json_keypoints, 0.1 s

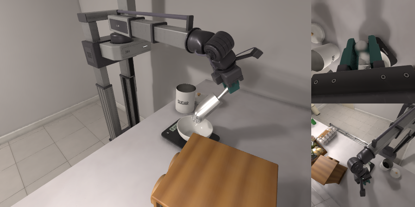R 843 -111 263, 20 48 -86, 83 -55 -11, 22. Base. Camera 1008 -687 550, -58 60 -55, 74 68 -4
{"arm": {"points": [819.3, -168.6, 365.5, 825.9, -100.0, 265.1, 860.6, -123.0, 260.4]}, "base": [0.0, 0.0, 0.000]}

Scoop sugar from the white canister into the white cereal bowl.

{"arm": {"points": [791.4, -206.0, 371.5, 818.1, -130.6, 281.5, 835.1, -141.5, 279.6]}, "base": [0.0, -0.1, 0.000]}
